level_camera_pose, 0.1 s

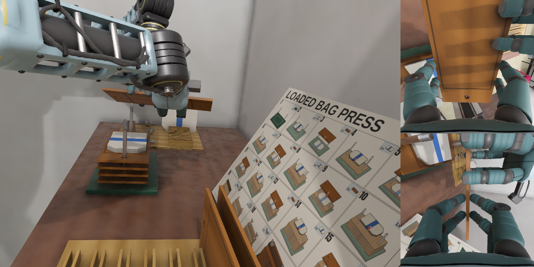R -43 102 620, 3 36 93, 0 -93 36, 6, tips 19 -10 130, 19 12 131, -19 11 131, -19 -10 131. L -115 114 669, -1 93 -37, -3 -37 -93, 107, tips 19 61 131, 19 -61 131, -19 -62 131, -19 61 131. Base. Camera 333, 3 27 96, 100 -10 0
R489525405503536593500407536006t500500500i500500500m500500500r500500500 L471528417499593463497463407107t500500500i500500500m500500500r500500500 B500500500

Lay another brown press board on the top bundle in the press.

R489525405503536593500407536050t500476501i500523500m500523500r500475500 L471528417499593463497463407092t500485503i500523504m500523504r500475504
